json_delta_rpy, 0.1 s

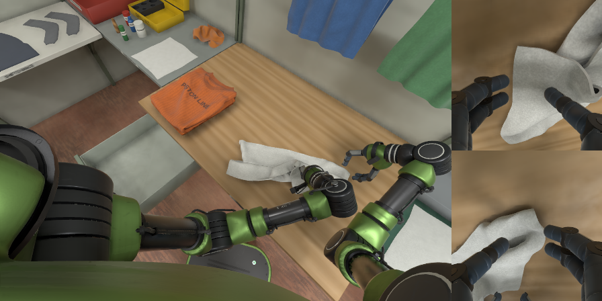R 524 -363 863, -4 21 -98, -65 -75 -14, 41, tips 0 -30 146, 12 28 147, -12 28 146. L 427 -209 849, 25 -12 -96, 80 58 13, 41, tips 0 29 146, 12 -28 146, -12 -29 147. Base. Head 15 60. Camera 98 15 1557, 48 13 -87, 26 -97 0

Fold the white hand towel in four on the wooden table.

{"right": {"position": {"x": -2.5, "y": 0.7, "z": -2.6}, "rotation": {"roll": -0.4, "pitch": -0.3, "yaw": 0.5}, "grip": 0.34}, "left": {"position": {"x": 0.4, "y": 0.1, "z": -2.4}, "rotation": {"roll": 0.3, "pitch": 0.1, "yaw": 0.0}, "grip": 0.33}}
